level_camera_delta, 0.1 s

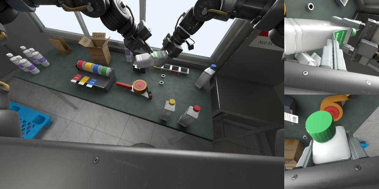R 102 341 462, -45 89 4, 18 14 -97, 53. L 38 273 441, 62 75 23, 76 -64 6, 0. Base. Camera 1427, 0 83 56, 100 0 0

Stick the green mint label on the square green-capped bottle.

R500499500500500501490 L499511501499500502501 B500500500
